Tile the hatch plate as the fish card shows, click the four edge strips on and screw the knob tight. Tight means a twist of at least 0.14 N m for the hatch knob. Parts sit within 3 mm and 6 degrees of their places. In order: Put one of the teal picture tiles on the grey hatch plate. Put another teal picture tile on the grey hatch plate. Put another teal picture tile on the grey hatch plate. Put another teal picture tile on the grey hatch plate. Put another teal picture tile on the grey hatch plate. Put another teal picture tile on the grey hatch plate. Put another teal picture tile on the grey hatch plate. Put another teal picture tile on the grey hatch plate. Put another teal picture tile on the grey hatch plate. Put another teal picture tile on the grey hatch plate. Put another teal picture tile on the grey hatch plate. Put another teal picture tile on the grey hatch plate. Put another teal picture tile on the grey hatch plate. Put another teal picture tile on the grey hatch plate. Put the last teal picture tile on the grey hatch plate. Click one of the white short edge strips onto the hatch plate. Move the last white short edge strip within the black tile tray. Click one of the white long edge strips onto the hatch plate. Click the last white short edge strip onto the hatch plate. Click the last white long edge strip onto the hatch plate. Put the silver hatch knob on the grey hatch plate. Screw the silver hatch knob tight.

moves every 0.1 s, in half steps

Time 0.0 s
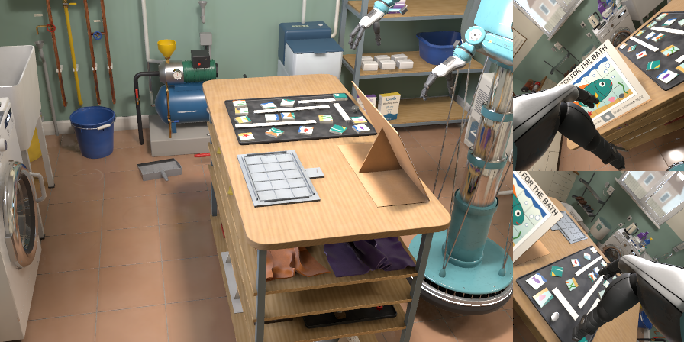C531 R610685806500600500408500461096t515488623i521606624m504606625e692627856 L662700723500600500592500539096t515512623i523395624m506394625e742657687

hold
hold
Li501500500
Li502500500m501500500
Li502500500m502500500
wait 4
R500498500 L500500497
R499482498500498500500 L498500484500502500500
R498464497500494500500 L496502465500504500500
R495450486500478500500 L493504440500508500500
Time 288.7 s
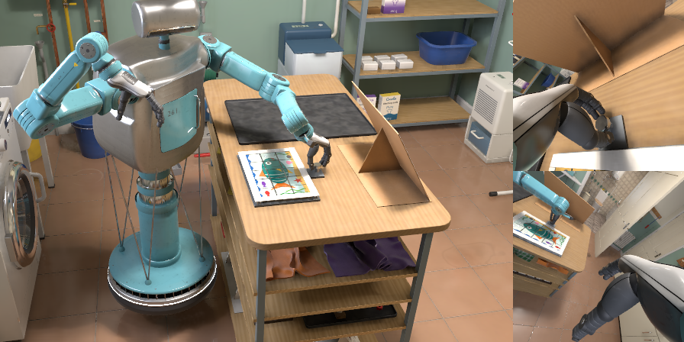C531 R422672603500600500598500480096t515488623i521606624m504606625e349675609 L555752684500600500420500440035t515479625i524428625m507428625e518705740

hold
hold
hold
L501502502
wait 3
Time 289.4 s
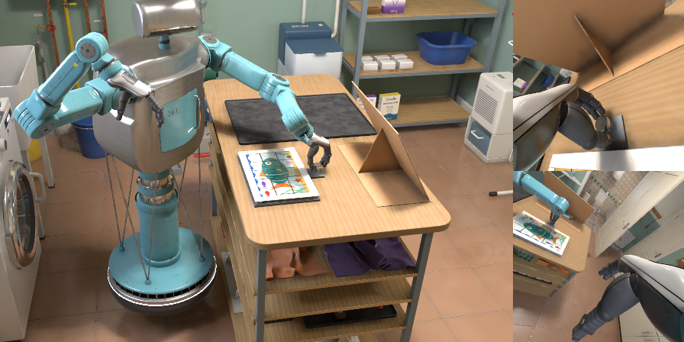C531 R422672603500600500598500480096t515488623i521606624m504606625e349675609 L556753684500600500420500440035t515479625i524428625m507428625e518706740

L500500500500496500500t500494500i500505500m500505500
L500500500500494500500t500489500i500510500m500510500
L500500500500492500500t500496499i499501500m500502499
L500500500500494500500t500492498i499502499m500503498
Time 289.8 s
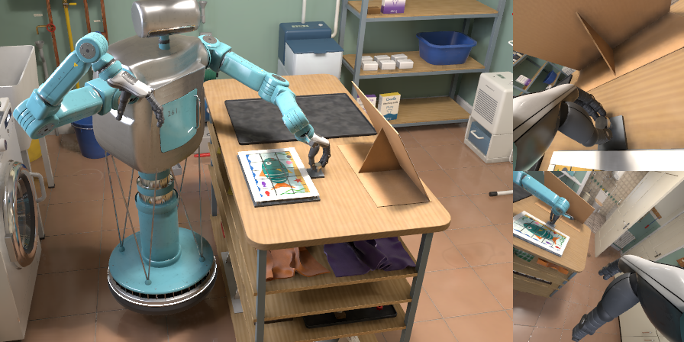C531 R421672603500600500598500480096t515488623i521606624m504606625e349675609 L556753684500600500422500437025t515474625i524434625m507433626e517705739

L500500500500498500500t501487496i499503498m500505497
L500500500500508500500i499505499
L500500500500534500500
L503498500500564500500
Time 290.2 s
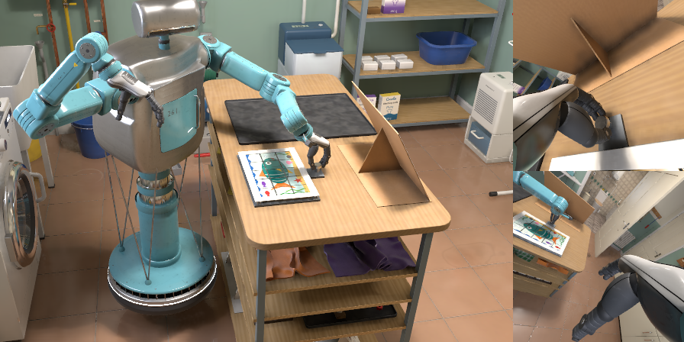C531 R421672603500600500598500480096t515488623i521606624m504606625e349675609 L555753684500600500414500449023t516472624i523434625m507434624e518706741

L503500500500588500500i500505499e537498585
L503500500500602500500m499505499
L502500499500608500500i500504499
L500500500498608501500e522488596
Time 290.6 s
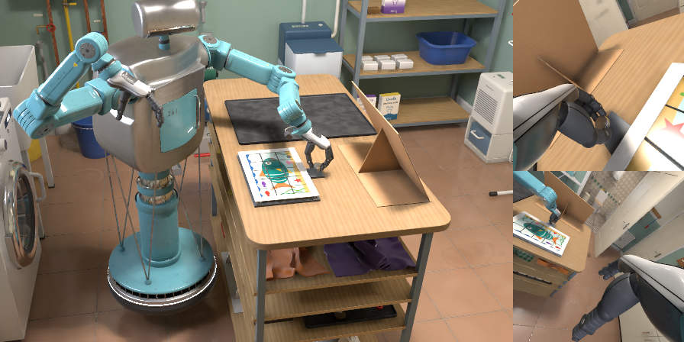C531 R421672603500600500598500481096t515488623i521606624m504606625e349675609 L555753684500600500402500519022t516472624i524435625m506435624e525706759

L500500500498610501500
L502500499498608501500
L502500499498602501500
L502500499498596501500e506478531
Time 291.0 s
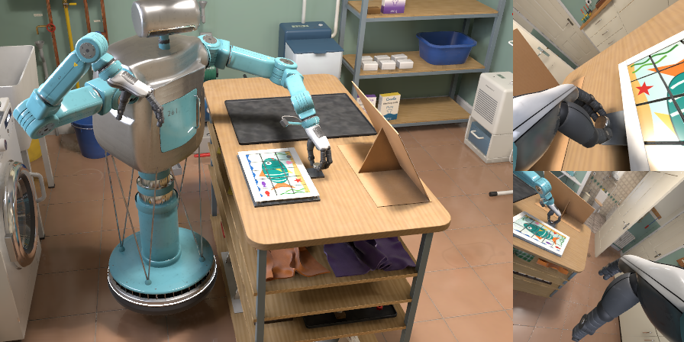C531 R421672603500600500598500481096t515488623i521606624m504606625e349675609 L555753684500600501440499580022t516472624i524435625m506435624e527703774

L502500499497592500500
L502500499497588500500
L502500499498588501500t498488497m501503499
L503500498498592501500
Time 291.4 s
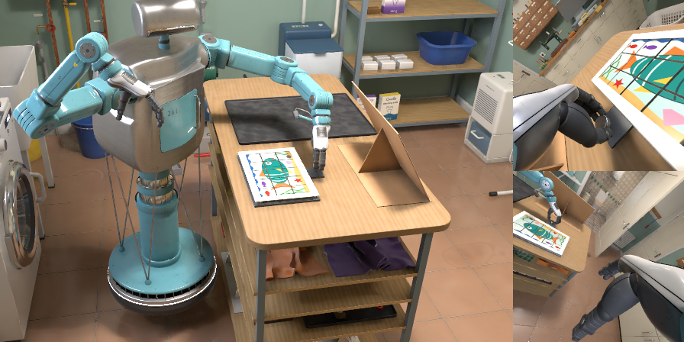C531 R421672603500600500598500480096t515488623i521606624m504606625e349675609 L555753684500600501500499600022t517472624i524435625m506435625e528701773

L503500498500594500500
L502500496500588500500
L502500496498576501500
L499500496498550501500
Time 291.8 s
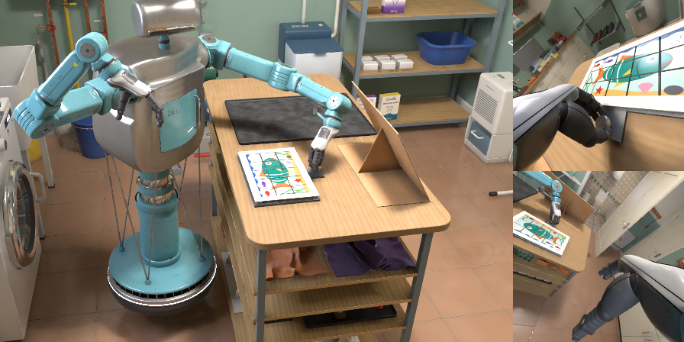C531 R421672603500600500598500480096t515488623i521606624m504606625e349675609 L556753684500600500555500584022t517472624i524435625m507434625e525701756

hold
hold
hold
hold
L499500496500504500500t498493498i499502499m500502499
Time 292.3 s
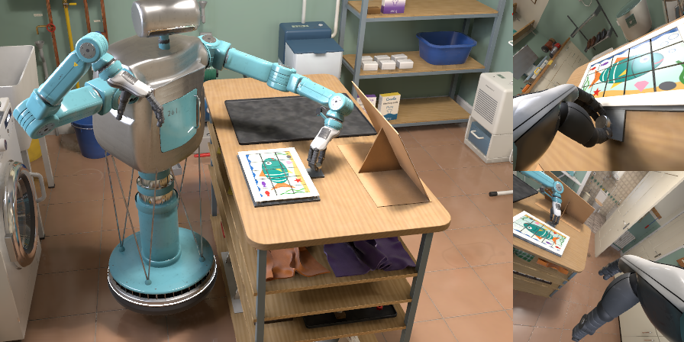C531 R421672603500600500598500481096t515488623i521606624m504606625e349675609 L556753684500600500558500581022t517472624i524435625m507434625e524700752

Lt500499500i500501500m500501500
L499500496500498500500t500501500i500499500m500499500
L500500497499488498500t500501500i500498500m500498500
L502500499500466500500t499501500i500497500m500497500e511508554
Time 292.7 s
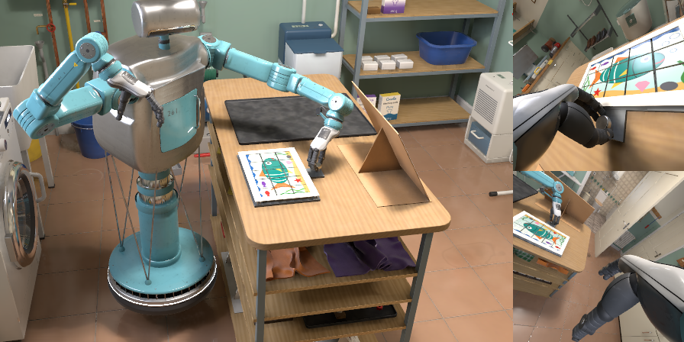C531 R421672603500600500598500480096t515488623i521606624m504606625e349675609 L556753684500600500557500582026t518475624i524434625m507433625e525700753

L500500500498444501500t499501500i500497500m500497500
L500500500498426501500t499502499i500497500m500497500
L500500500500414500500t500502499
L497500500498412501500t500502500
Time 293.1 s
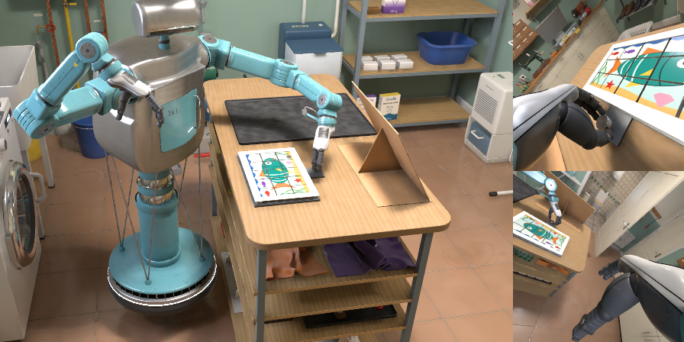C531 R422672603500600500598500480096t515488623i521606624m504606625e349675609 L556753684501600501511499599031t517476624i524430625m507430625e527702769

L497500500498414501500t499501500i500499500m500499500
L497500500498414501500t499501501
L499500498498412501500i500499501m500499501
L502498499498408501500
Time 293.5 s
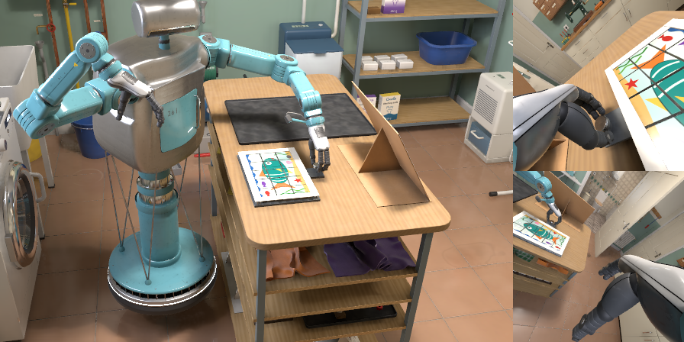C531 R422672603500600500598500480096t515488623i521606624m504606625e349675609 L555753684500600500451499587034t516478624i524429625m507429625e528700776

L502498499500402500500
L502500499500392500500
L502500499500386500500t499500500e491510422
L502500499502384499500
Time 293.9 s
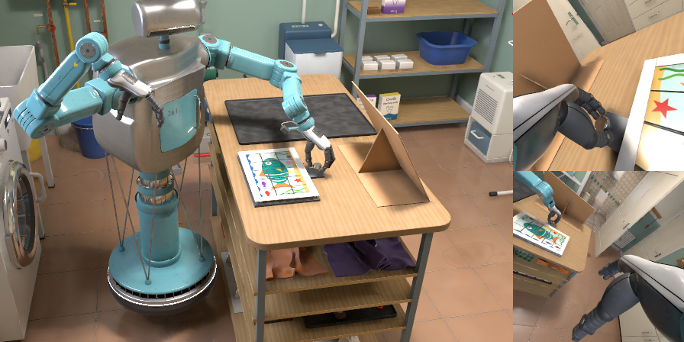C531 R422672603500600500598500480096t515488623i521606624m504606625e349675609 L556753684499600499405499531035t516478625i524429626m507428626e527703765

L500498500502384499500
L498500501503384500500
L498502501503392500500e461498394
L496502501503408500500
